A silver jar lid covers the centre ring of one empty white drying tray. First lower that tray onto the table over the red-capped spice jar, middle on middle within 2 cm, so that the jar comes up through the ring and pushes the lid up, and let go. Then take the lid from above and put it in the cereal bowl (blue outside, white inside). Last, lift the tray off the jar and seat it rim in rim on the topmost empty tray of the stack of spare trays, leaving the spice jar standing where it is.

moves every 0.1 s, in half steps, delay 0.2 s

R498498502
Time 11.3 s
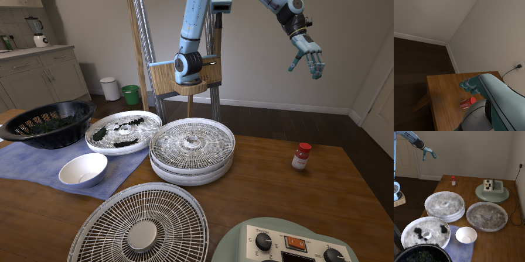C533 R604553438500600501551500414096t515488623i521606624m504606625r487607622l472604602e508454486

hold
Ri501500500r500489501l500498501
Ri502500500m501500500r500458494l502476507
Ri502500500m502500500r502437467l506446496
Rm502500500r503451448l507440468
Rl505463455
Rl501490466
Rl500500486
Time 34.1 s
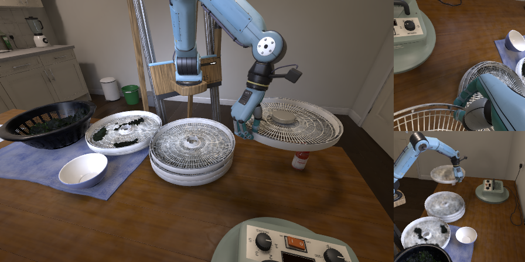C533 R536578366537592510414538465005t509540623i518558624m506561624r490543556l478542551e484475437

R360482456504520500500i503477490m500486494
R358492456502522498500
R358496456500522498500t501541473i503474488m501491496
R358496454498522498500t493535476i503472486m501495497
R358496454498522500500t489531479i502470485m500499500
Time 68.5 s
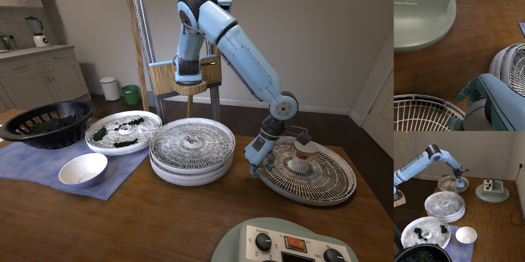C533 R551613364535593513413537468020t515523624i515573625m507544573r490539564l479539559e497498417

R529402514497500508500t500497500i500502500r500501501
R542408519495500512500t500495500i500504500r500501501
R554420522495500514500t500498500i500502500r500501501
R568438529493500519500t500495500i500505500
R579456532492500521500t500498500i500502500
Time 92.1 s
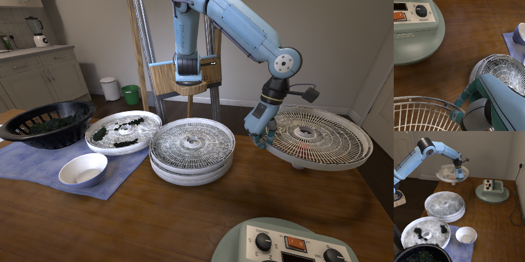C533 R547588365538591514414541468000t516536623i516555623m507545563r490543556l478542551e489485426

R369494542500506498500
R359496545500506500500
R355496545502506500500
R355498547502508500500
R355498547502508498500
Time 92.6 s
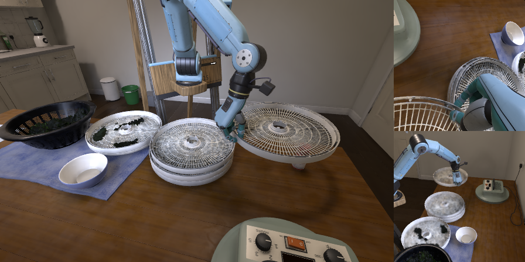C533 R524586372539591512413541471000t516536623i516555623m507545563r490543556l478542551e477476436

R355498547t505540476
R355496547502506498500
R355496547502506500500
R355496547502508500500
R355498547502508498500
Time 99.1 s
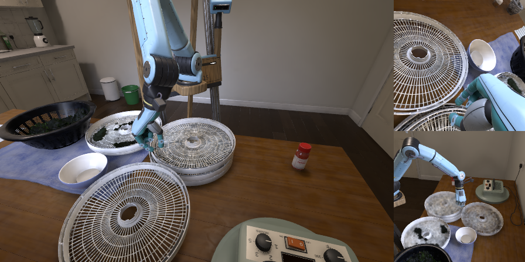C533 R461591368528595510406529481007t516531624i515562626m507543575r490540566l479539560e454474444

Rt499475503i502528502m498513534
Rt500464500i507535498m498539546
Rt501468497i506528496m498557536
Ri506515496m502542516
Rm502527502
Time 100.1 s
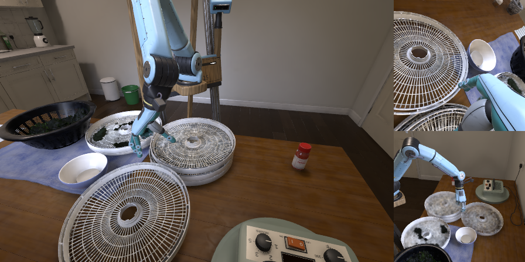C533 R461591368528595510406529481096t516488623i523603625m506606625r490540566l479539560e454474444

R458500469502506502500t499505502i500501500
R445502456502508502500t500518503i500497501m500493501r500501499l500500498
R432500447504508502500t500505500i501502499m500497500r500500501l500501500
R428502443504508502500t500501499i501498499m500495500r500500501l500500501
R423502441504508504500t500498499i500496499m500496500l500500501
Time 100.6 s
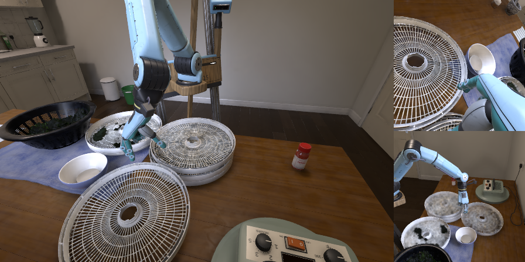C533 R453592361528596510405529485082t515501626i523598627m506599626r490540565l479539559e451478440

R423502441502508504500t500503500i500496499m500493500
R421504442502510504500t500504500i500497498m500495500
R421502440502510504500t500507500i500496499m500494500
R421502440502510504500t500503500i500493500m500495500
R423502440502508504500t500505500i500490500m500493500
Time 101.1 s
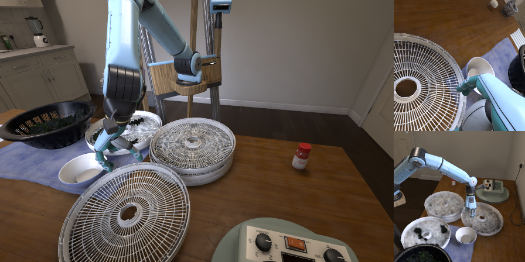C533 R439593350526596511404528490075t515502625i524592626m506592625r490540566l479539560e446486434

R423502441502508504500t500507500i500497500
R423504441504508502500t500510500i500497500m500494500
R423504441504510502500t500510500i500496500m500495500
R426510443502510502500t500510500i500492500m500493500
R428518445502508504500t500503500i500496500
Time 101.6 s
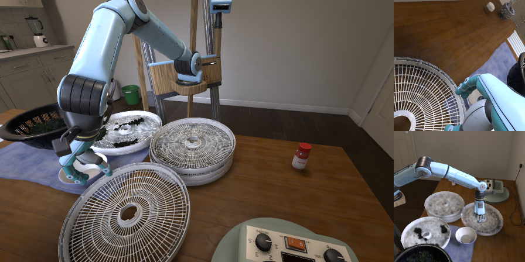C533 R423594338525596512404526497056t515512625i523583626m506583626r490540566l479539560e442499426

R434530453502506504500t500503500i500495500m500495500
R441544460502506502500t500503500i500494500m500495500
R450556472t500504500i500494500m500495500
R460562481t500506499i500496499m500496499r500500499l500500499
R473560488500502502500t501516497i499492498m500492498r500500497l500500497
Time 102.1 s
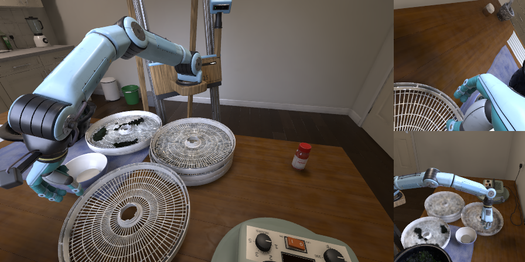C533 R409601327525596513403525502037t515521625i523572626m506574626r490540566l479539560e439521415

R481548493t500502500i500499500m500499500r499500500l501500500
R490532497t500496501i501502501r500500501l500500501
R494516500t499492501
R498506502
hold
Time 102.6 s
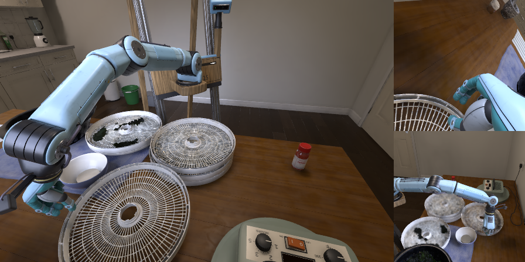C533 R405610325524596513403524503030t515525624i524570626m506571625r490540566l479539559e439530412

hold
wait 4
R502494502
hold
hold
hold
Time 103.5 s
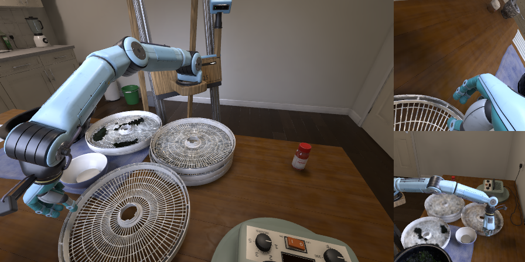C533 R405610325524596513403524503033t515523624i524571626m506571625r490540566l478539560e439531412

hold
R500504504
R500514506
R503530510
R503540512
R505540510
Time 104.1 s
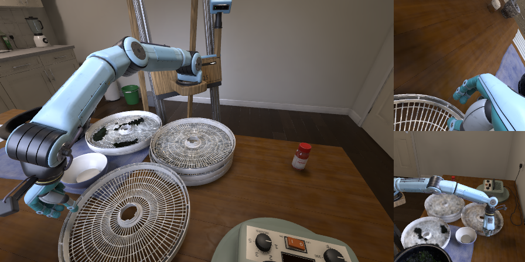C533 R405612326524596513403524503033t515523624i524571626m506571625r490540566l478539560e439531412

R503534510
R502520506
hold
hold
Rt500502500i500497500m500498500
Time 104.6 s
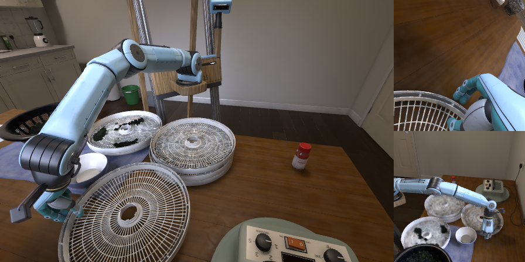C533 R406619327524596513403524503033t515523624i524571626m506571625r490540566l478539560e438532412

Rt500503500m500499500
R502498502t501511498i499493499m500495499r500500498l501500499
Rt500502500i500499500m500498500r499500500l501500500
Rt500506499i499495499m500496499r500500499l500500499
R500498502t499497501i500499500m500500501r500500501l500500501
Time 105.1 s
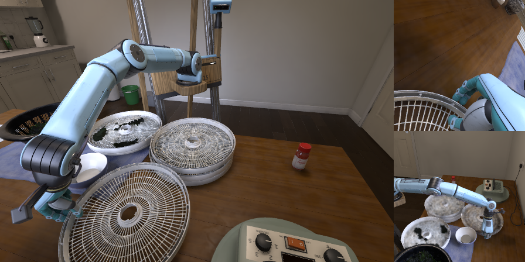C533 R406619327524596513403524503023t515529623i524566625m506568625r490540565l479539559e438532412

Rt500498501m500500501
Rt501509498i500495499m500495499r500501499l500500499
Rt500501500i500499500m500498500r500500501l501500500
R500498504t500502500i500498500m500496500r500500501
Rt500502500i500499500m500499500r500500501
Rt501515495i499492498m500492497r500500497l500500498
R500498502t503525490i498487496m500488495
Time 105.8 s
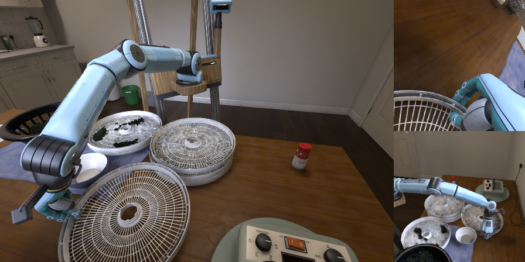C533 R406619327524596513403524503016t515532624i524562625m506564625r490540566l479539559e438533412

Rt502520492i498489496m500491496r500500497l500500497
Rr500500497l501500497
Rt504530484i497483493m499487494r500500497
Rt505534480i497481491m499485492r500500497l501501498
Rt505536479i497479490m499483491r500500497l500500498
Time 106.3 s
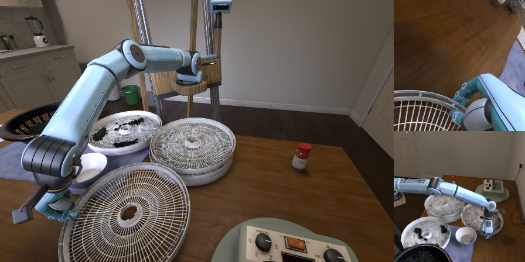C533 R406620327524596513403524503006t516538622i523559625m506559623r490540562l479539556e438533412

Rl500500498
R502496502i500479491r500501497l500500498
Rt505537478l500501498
hold
Rr499501499l500501499
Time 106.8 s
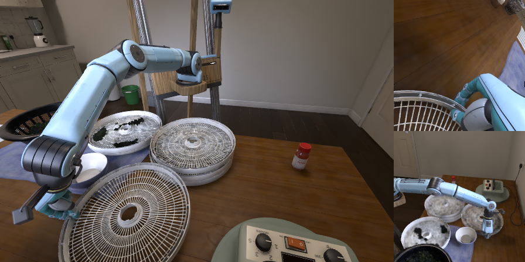C533 R406620327524596513403524503005t515538623i519558624m508558623r491540558l479540553e438533412

hold
R500490500498500496500
R500484498495500490500m497483491r500502499l500501500
R502472496491500483500
R502460494488500475500
R501446492488502473500
R501432492486502475500e479472518
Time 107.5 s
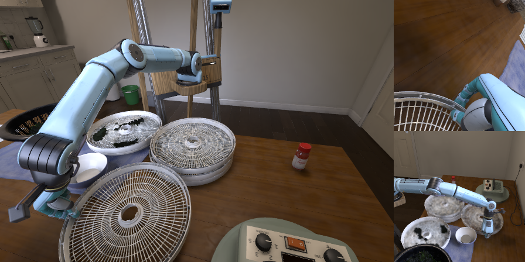C533 R406618326528595511404528503005t515538623i518557624m508558623r490543556l478542551e436532413

R504412498487502483500t506540476e484450523
R504398506487502491500e488430529
R514404521
R523422540494502496500
R537450571
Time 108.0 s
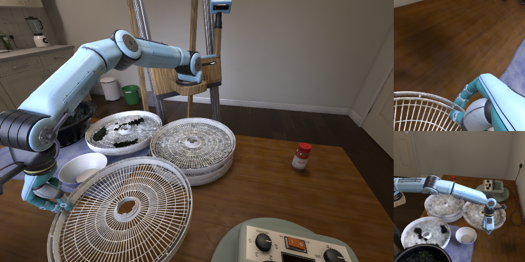C533 R407605325540592503408540501006t515536623i518557624m508557623r490543556l478542551e432525417

R551472598498500496500
R563488622
R570494633
R572496639e516388583
R573498641502500498500
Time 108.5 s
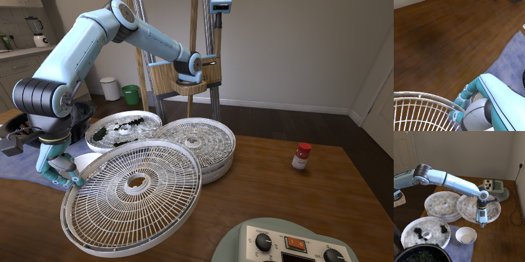C533 R414596338541591500409541501006t515536623i518556624m508557623r490543556l478542551e430503430

R573498641
R573500643
R571498641504498498500
R573498641
R571498641
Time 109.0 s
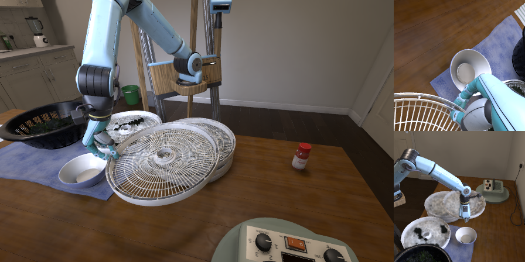C533 R428596364540591500409540501005t515536623i518556624m508557623r490543556l478542551e435482446

R572498639t505540476
R566500627
R558506612502500498500
R542522585502500500500
R530538558502500502500
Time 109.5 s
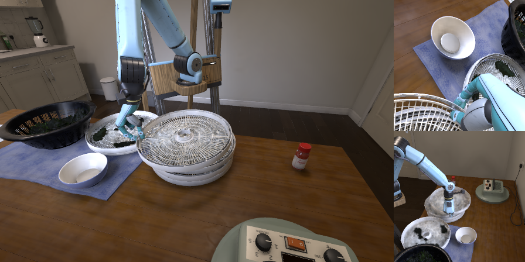C533 R442596391540591501409540501005t514536623i518556624m508557623r490543556l478542551e444468460

R518544533500500504500
R509540515500500504500
R504526506
hold
hold
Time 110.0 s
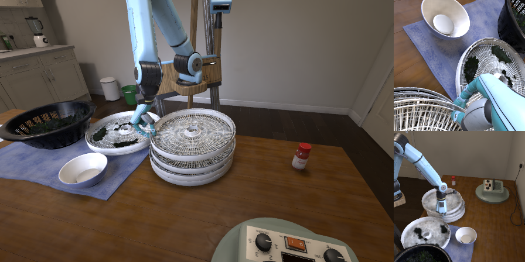C533 R448603403538592502407538501005t513536623i518556624m508558623r490543556l478542551e449466460

hold
hold
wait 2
R500500502
hold
hold
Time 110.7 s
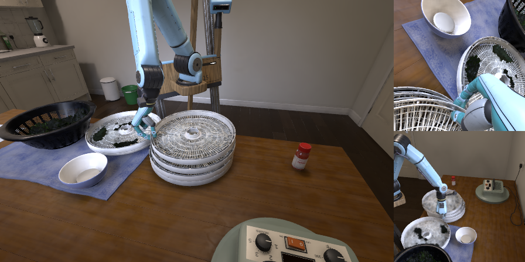C533 R448605403537593502407537501005t513536623i518556624m508558623r490543556l478542551e449467458

hold
R500498502498500500500
R500496500
R500496500496500502500
R500494498496500502500t507541475
R500494498496500502500
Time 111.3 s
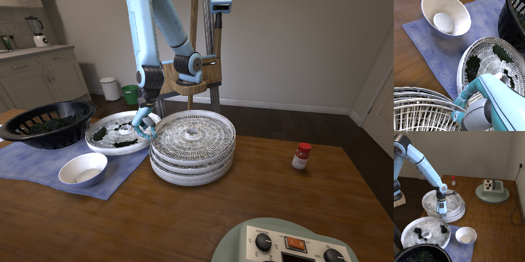C533 R448605403536593501407536501005t513536623i518556624m508557623r490543556l478542551e449467458

R502494496496500502500
R501496492496500502500
R501496488
R499498484
R499500484
